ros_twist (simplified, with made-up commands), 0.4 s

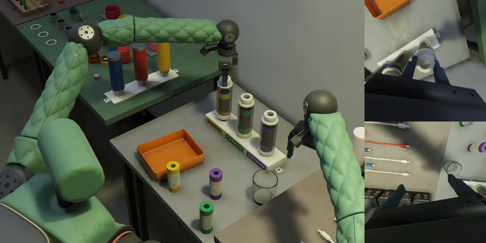R 591 -454 233, 0 0 -100, 0 100 0, 110. L 919 34 137, 0 0 -100, 88 47 0, 41. Camera -467 -785 1292, 61 45 -65, 58 -81 -2

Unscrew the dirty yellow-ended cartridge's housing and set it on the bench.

right_twist: {linear: {x: 0.000, y: 0.000, z: 0.000}, angular: {x: 0.00, y: 0.00, z: 0.00}}
right_gripper: {position: 0.110}
left_twist: {linear: {x: 0.000, y: 0.002, z: -0.002}, angular: {x: 0.00, y: 0.00, z: 0.02}}
left_gripper: {position: 0.030}
